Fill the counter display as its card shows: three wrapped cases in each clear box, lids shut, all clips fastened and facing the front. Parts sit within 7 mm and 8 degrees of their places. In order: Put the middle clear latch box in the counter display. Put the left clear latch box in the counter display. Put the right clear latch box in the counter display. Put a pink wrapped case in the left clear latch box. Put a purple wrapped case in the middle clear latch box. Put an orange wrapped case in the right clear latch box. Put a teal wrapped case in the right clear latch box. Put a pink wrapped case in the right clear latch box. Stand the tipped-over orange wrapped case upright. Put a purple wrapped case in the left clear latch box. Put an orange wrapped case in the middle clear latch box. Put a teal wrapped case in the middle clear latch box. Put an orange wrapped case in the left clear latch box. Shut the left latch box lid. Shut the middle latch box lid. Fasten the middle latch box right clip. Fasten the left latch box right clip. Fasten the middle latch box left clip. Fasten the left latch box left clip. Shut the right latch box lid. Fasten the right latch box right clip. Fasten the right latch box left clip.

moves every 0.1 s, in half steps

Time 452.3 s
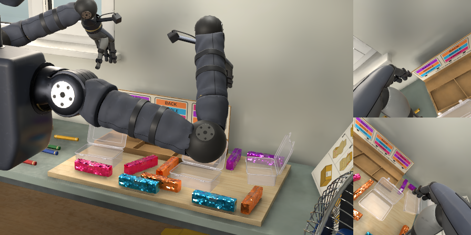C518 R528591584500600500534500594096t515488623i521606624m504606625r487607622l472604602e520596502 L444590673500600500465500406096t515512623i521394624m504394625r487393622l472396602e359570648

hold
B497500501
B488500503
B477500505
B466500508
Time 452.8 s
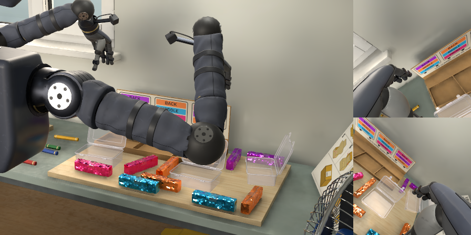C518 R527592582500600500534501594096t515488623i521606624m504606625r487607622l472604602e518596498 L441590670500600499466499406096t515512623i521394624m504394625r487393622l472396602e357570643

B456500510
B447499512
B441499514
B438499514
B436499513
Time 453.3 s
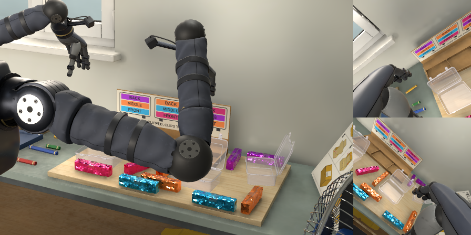C518 R513591557500600500529500596096t515488623i521606624m504606625r487607622l472604602e510596477 L423590641500600500471500404096t515512623i521394624m504394625r487393622l472396602e342570614

B435499514
B437499513
B442499512
B449500511
B457500509
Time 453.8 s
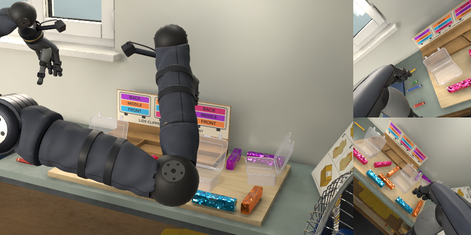C518 R501591532500600500524500597096t515488623i521606624m504606625r487607622l472604602e502596452 L408589611500600500475500403096t515512623i521394624m504394625r487393622l472396602e328570580

B466500508
B477500506
B488500503
B498500498
B503500489
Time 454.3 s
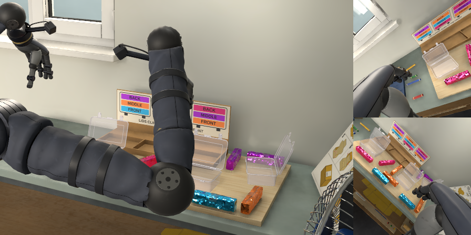C518 R499591525500600500523500597096t515488623i521606624m504606625r487607622l472604602e500596443 L404589604500600500476500403096t515512623i521394624m504394625r487393622l472396602e323570569

B506500476
R503500497 B508500464
L503498494 B510499454
R502500496 L504498496 B512499445
B514499438
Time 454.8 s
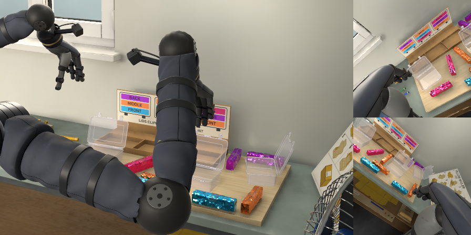C518 R510591507500600500539500592096t515488623i521606624m504606625r487607622l472604602e498596428 L430589600500600500461500408096t515512623i521394624m504394625r487393622l472396602e342570578

B516499432
R500500500 B517499428
R500500497 L501500499 B517499425
B517499423
B518499423
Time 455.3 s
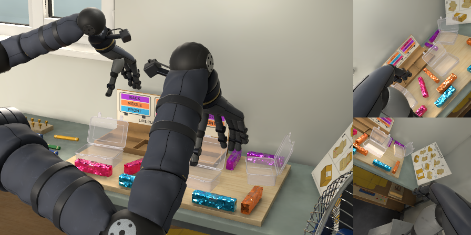C518 R522591472500600500563500577096t515488623i521606624m504606625r487607622l472604602e488596401 L471590584500600500436500423096t515512623i521394624m504394625r487393622l472396602e379570587

B517499426
B516499430
B514499436
B513499444
L497498500 B511499453
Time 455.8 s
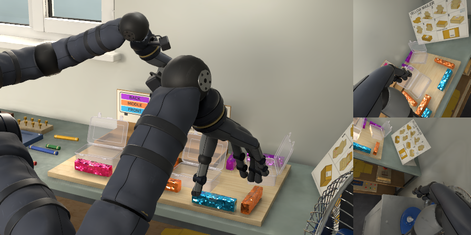C518 R523591440500600500580500560096t515488623i521606624m504606625r487607622l472604602e472596379 L502590561500600500420500441096t515512623i521394624m504394625r487393622l472396602e415570587

R500498503 B509499463
L497500503 B506499474
L496500504 B503500486
R498500504 L496500504 B502500498
B508500510
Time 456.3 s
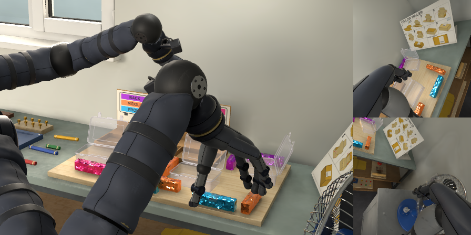C518 R523591433500600500584500554096t515488623i521606624m504606625r487607622l472604602e466596372 L508589555500600500416500446096t515512623i521394624m504394625r487393622l472396602e426571585

B519500524
L504504507 B530501538
R509504510 L508506512 B539501551
R505502512 B547502560
L500502506 B553503567
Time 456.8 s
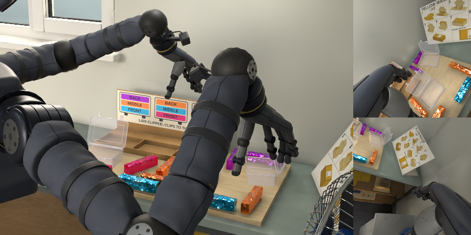C518 R545591471500600500573500568096t515488623i521606624m504606625r487607622l472604602e495596397 L510590589500600500426500432096t515512623i521394624m504394625r487393622l472396602e423571602

L497500503 B557504573
R498498504 B559504574
L498500504 B559504573
B557504570
B552504566
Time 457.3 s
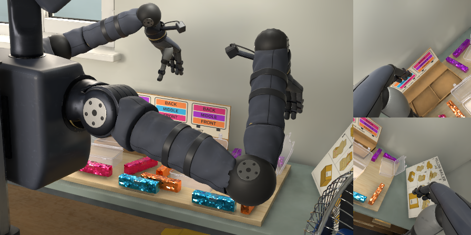C518 R565591538500600500552500585096t515488623i521606624m504606625r487607622l472604602e537595453 L498590642500600500448500415096t515512623i521394624m504394625r487393622l472396602e412571631

B546503557
B538502545
L499496493 B528501533
R500498492 B518501522
R499498490
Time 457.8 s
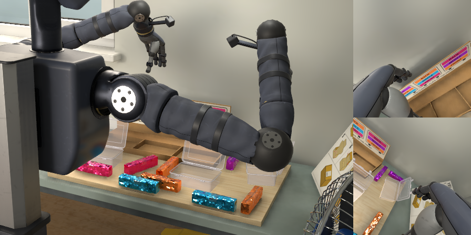C518 R567591574500600499539501592096t515488623i521606624m504606625r487607622l472604602e553595490 L487590667500600500460500408096t515512623i521394624m504394625r487393622l472396602e402571645

R499498490 L500496492
hold
hold
hold
hold
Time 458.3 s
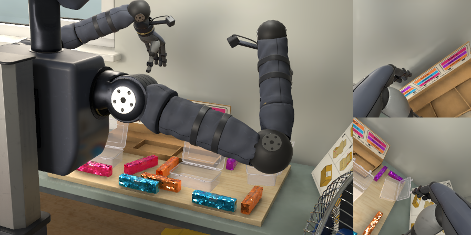C518 R567591572500600500540500592096t515488623i521606624m504606625r487607622l472604602e553596490 L488590666500600500460500408096t515512623i521394624m504394625r487393622l472396602e402571645

hold
hold
hold
hold
hold
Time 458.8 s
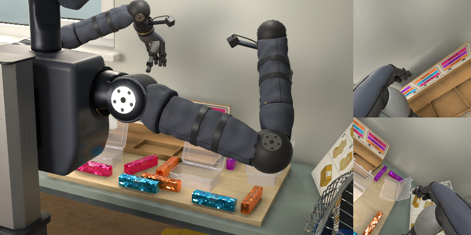C518 R567591572500600500540500592096t515488623i521606624m504606625r487607622l472604602e553596491 L488590666500600500460500408096t515512623i521394624m504394625r487393622l472396602e402571645

Lr500502500
Li501500500m501500500r500520501l501508504
Li502500500r501552487l503537506
Li502500500m502500500r502562457l507561486
Lr502542447l506554460
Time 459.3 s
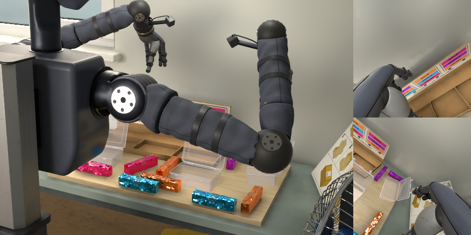C518 R567591572500600500540500592096t515488623i521606624m504606625r487607622l472604602e553596491 L488590666500600500460500408096t515512623i523395624m506394625r489455594l476448600e402571645

Lr502514461l505527455
Lr501502487l501504473
Lr500500498l500500491
Lr500500498
Rr500499500 Lr500499497l500500498
Ri501500500m501500500r500480501l501492504 Lr500500498
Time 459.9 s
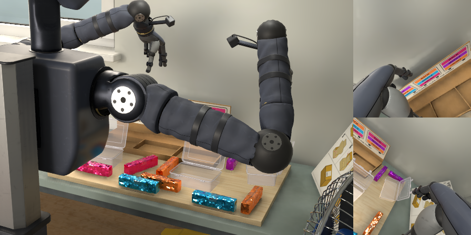C518 R567591572500600500540500592096t515488623i521606624m504606625r487606622l472604602e553596491 L488590666500600500460500408096t515512623i523394624m506394625r490460568l479462562e402571645

Ri502500500m502500500r501448487l503463506 Lr500500498l500500498
Ri502500500r502437457l507439486 Ll500500498
Rr502458447l506446460
Rr502486460l505473456
Rr501499487l501496473
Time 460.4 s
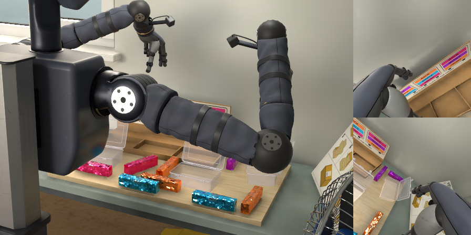C518 R567591572500600500540500592096t515488623i523606624m506606625r490540571l479538572e553596491 L488590666500600500460500408096t515512623i523394624m506394625r490460566l479461560e402571645

Rr500500498l500500491
Rr500500498
Rl500500498e501508507
Re502518517
Rr500500498l500500498e503524524
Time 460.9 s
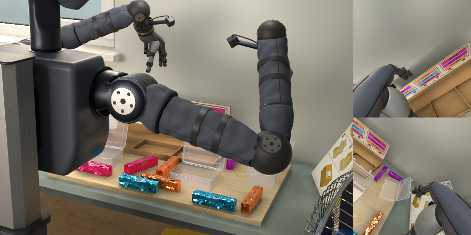C518 R567591572500600500540500592096t515488623i523606624m506606625r490540567l479539562e554598492 L488589666500600500460500408096t515512623i523394624m506394625r490460566l478461560e402570645

Rr500500499l500500498e503524524
Re503524527
Re501524528
hold
hold
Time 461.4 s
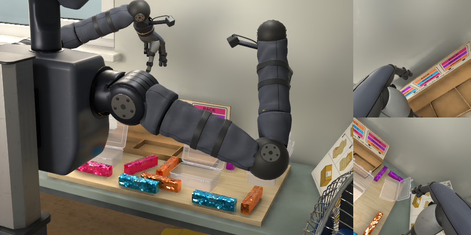C518 R567591572500600500540500592096t515488623i523606624m506606625r490540566l478539560e554603499 L488590666500600500460500408096t515512623i523394624m506394625r490460566l478461560e402570645

hold
hold
R497504503500504500500t500505501i501491501m500494500 L497506497500504500500t500495501i501509501m500506500
R494510505499510501500t500512501i501485501m500488500e499496493 L493512495499508501500t500488501i501515501m500512500
R490518509499516501500i500486500m500488500e498490483 L492516494499512501500i500514500m500512500
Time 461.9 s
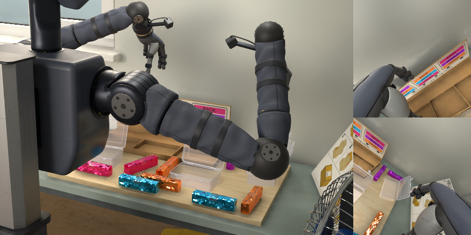C518 R566593573499600499544501590084t515496624i524593626m506598625r490540566l478539560e554603498 L487591665499600499456499410084t515504624i524407626m506402625r490460566l478461560e401572646

R487522512497520500500t500513500i500489500m500488500 L489518491497514500500t500487500i500511500m500512500
R484530515497524500500t500513500i500488500m500488500 L484526488497518500500t500487500i500512500m500512500
R484536518497530503500t500514500i500487500m500488500 L481536485497524503500t500486500i500513500m500512500
R479542522496536504500t500513500i500488500m501488500 L478542482496530504500t500487500i500512500m500512500
R478544523496538504500t500511500i500488500m501488500 L477546480494532503500t500489500i500512500m500512500
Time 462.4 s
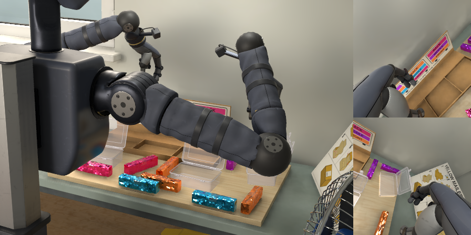C518 R562601577497600497565504576050t515513624i524577625m506581625r490540566l478539560e554600496 L483599661497600497440496420050t515487624i524423625m506419625r490460566l479461560e393578648

R476546524497540503500t500510500i500489500m500488500 L476548479494534503500t500490500i500511500m500512500
R476546524498540504500t500509500i500495500m500489500e513442502 L476550479496536504500t500491500i500505500m500511500
R479540519498536504500t500508500i500497500m500495500e513440505 L477544480496532504500t500492500i500503500m500505500
R485534513498530504500t500503500m500496500e509490525 L481538482497526503500t500497500m500504500
R487534515498528504500t500499500m500499500e506538548 L482536484497524503500t500501500m500501500
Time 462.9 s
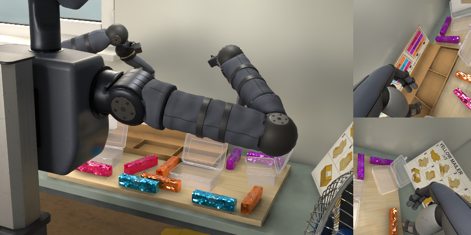C518 R556614583492600496588509547026t515526624i524567625m506567625r490540566l478539560e557589498 L476613655493600495418491444026t515474624i524433625m506433625r490460566l478461560e383587649

R481540520497532506500t500505499i499496499m500495499r500500499l501501499e507550558 L481542482497528506500t500495499i499504499m500505499r500500499l500499499
R478546523497538506500t500502500i500499500m500499500r499500500e506542560 L477550480497534506500t500498500i500501500m500501500r500500501l501500500
R473548524498540504500t500506499i500497499m500497499r500500499l500500499e503536560 L474554477497536506500t500494499i500503499m500503499r500500499l501500500
R473548524498540504500t500499500i500502500m500502500r500500501l500500501e503520554 L473552476497536506500t500501500i500498500m500498500r500500501
R475548523498540507500e506496546 L474552475497538506500
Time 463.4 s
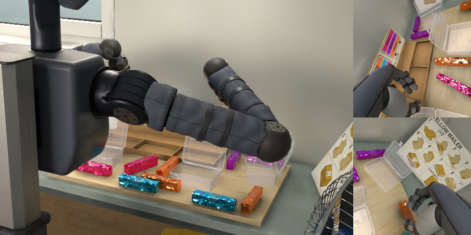C518 R549626589486599498598514513021t515529624i523565625m506565625r490540566l479539560e559599514 L469626650486599496405485474021t515471624i523435625m506435625r490460566l479461560e376595648

R476550521500542506500i500502501e508482541 L474554475498538507500i500498501
R478550520500542506500e505486541 L474552475500536506500
R476550521500540506500e502494544 L473552476500536506500
R476550521501540507500l500500499e498502545 L474552477500534506500
R476550521503540506500e497508541 L477550478500532506500
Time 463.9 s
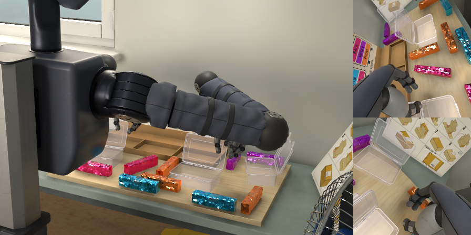C518 R543640596481598505595520475024t515527624i524566626m506567625r490540567l479539560e559597526 L462641643480598502402480507024t515473624i524434626m506434625r490460566l479461560e370601646

R478548517503536506500e494510535 L480548481498528504500
R481546515501530504500e494510529 L482546484500524503500
R487542512500524503500e498504521 L486540488500518503500
R490536509501518501500e499498517 L492530491500512503500
R494530505501510501500 L496526496501506501500
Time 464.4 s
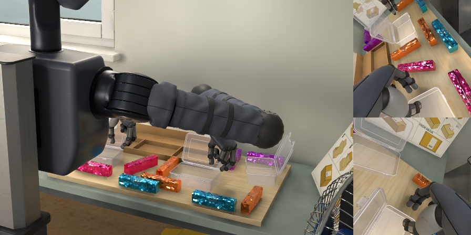C518 R539651600480597511585523453024t515527624i524566626m506567625r490540567l478539559e558598533 L458652640478597506406477524024t515473624i524434626m506434625r490460566l479461560e368606645

R497524503501506501500 L497522497501504501500
R497514500 L497512497
R499504499
L500500500
hold
R500502500t500502501i500496500m500497501 L500502500t500498501i500504500m500503501
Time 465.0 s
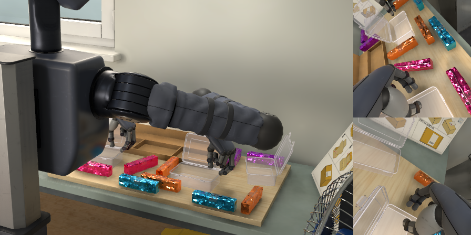C518 R538654600480597512585523452024t515527624i524566626m506567625r490540567l478539559e558600533 L458654640477597506406476525024t515473624i524434626m506434625r490460566l479461560e368607644

R501516501t500504501i500494500m500496501 L500516500499500499500t500496501i500506500m500504501
R501532501t500504500i500494500m500495500 L501534501t500495500i500506500m500505500
R501536501t500506500i500494500m500494500 L501538501t500494500i500506500m500506500
R500532500t500506500i500494500m500494500 L500532500t500494500i500506500m500506500
R500518500i500494500m500494500 L499520499i500506500m500506500
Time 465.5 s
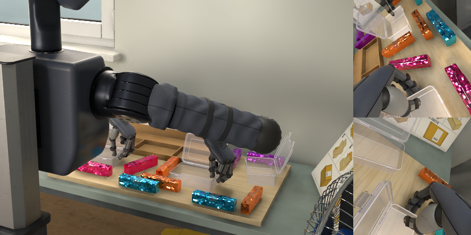C518 R539662600480597512584523452008t515535625i524557626m507558626r490540567l478539559e557602533 L458662640478597505406477526007t515465625i524443626m506442626r490460566l479461560e368611643

R499506499t500505500i500493500m500494500 Lt500495500i500507500m500506500
Rt500506499m500494499 Lt500494499m500506499
Ri500496499m500495499 Li500504499m500505499
Ri499495498m500498498r500500499 Lt500495498i499504498m500502498r500500499
Rt501511496i498493497m499495497r500500497l501500498 Lt501488496i498507497m500505497r500500497l500499498
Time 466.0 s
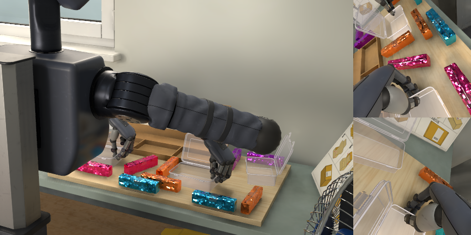C518 R539662600480597512585523452000t515537625i524552626m507553625r490540566l478539559e557603533 L458662640478597506406477526000t515463625i524448626m506446625r490460566l479461559e368611642

Rt502518493i497490496m499493496 Lt502481493i497510496m499507496l500500497
Rt502520492i497490496m499492496r500500497l501500497 Lt502480492m499508496r500500497
Rr500500497 Lr500500497l501500498
R500498500r500500497l500500498 L500498500i498510496m500508496r500500497l501499498
R500484500r500500497l500500498 L500484500t503482493r500500497l501499498
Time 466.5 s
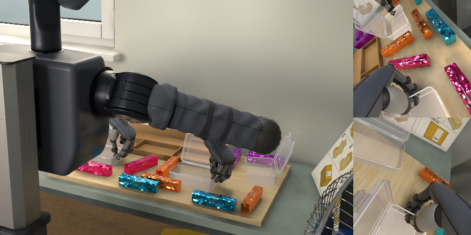C518 R539662600480597511585523452000t515539624i524552626m506553625r490540561l479539555e557603533 L458662640478597506406477526000t515461624i524449626m506447625r490460561l479460555e367611642

R500468500r500500497l500501498 L500468500r500500497l500500498
R503450503 L501450504
R509436510r500501497l500501498e507472510 L504442510500502500500r500499497l500500498e506466513
R529442538499498501500e506460527 L514456539500504500500
R552458569e500458548 L526478574500506500500
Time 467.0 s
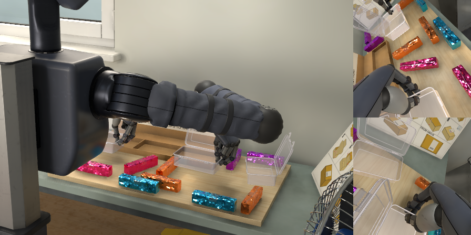C518 R543648606479597511585523452000t515539624i524551626m506553625r490541558l478541553e558596536 L460650646478597506407477527000t515461624i525449626m507447625r491459557l479460553e369605645

R562472595500498500500r500501499l500501498e493464563 L537494601500506500500r499499499l500499499
R557480608500496500500e482478576 L541502614500506500500
R526496612e467496595 L537508609500508500500
R489512613501496499500r499501499e454506604 L533512599503508500500r500499499l500499499
R460526601 L522516569
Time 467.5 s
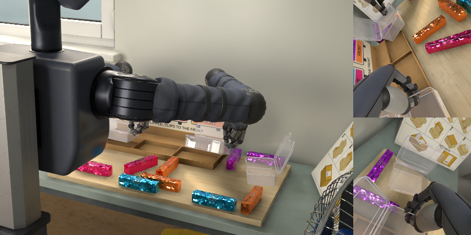C518 R550646635479597510586524455000t515539624i523551626m506552625r490542556l478542551e552592559 L470652674478597507409477533000t515461624i525449626m507447625r490458556l478459551e388601646

R446536587501498499500 L512520537501502499500
R455538557501498499500 L505514514
R473532530 L500504503
R490518509
R497506500 L500500497501500501500
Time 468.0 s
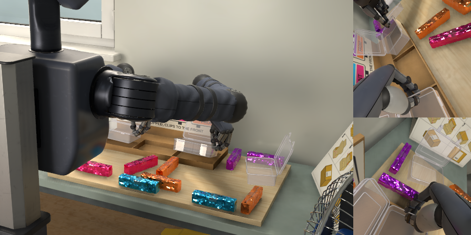C518 R542654646479597510587523456000t515539624i523551626m506552625r490542556l478542551e542596573 L471654677479597508409478534000t515461624i525449626m507447625r490458556l478458551e393601645

R500500500
hold
hold
R500498494504502499500 L501500501503496497500
R501498489507502499500 L503500500505492493500
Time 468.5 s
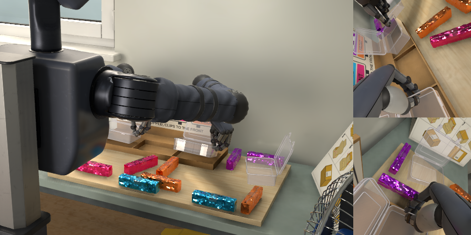C518 R542654645480597512587523456000t515539624i523551626m506552625r490542556l478542551e542596572 L471655677480598508408478532000t515461624i525449626m507447625r490458556l478458551e392601645

R502510490506502500500m499494497r500501499 L503514497505492493500
R500524494 L501528499
R499530499 L500532500500498497500t504481493r500499500
R500524500 L500526500
R500512500 L499514501
